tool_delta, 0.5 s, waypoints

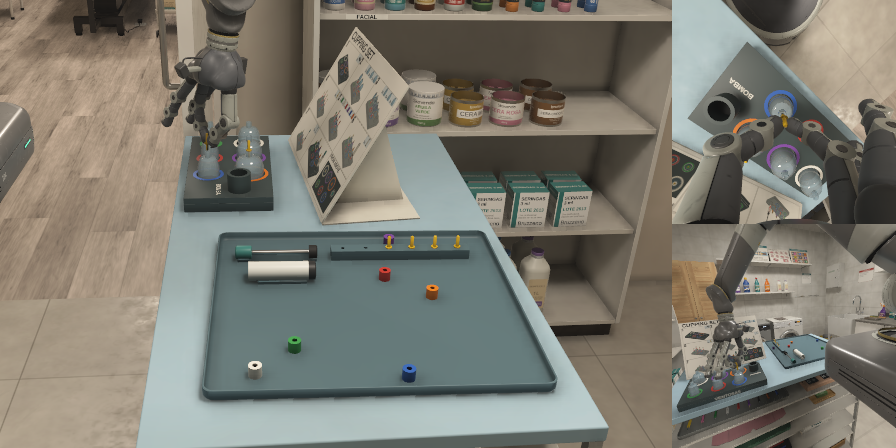R -231 588 1496, -16 99 -4, -71 -9 69, 0, tips 0 -12 175, 30 99 175, 0 11 177, -30 99 175. Base. Camera 703, 1 46 89, 100 -3 0

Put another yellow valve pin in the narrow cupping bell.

R499500506t500502499i500506496m500496499r500505496 B500500500
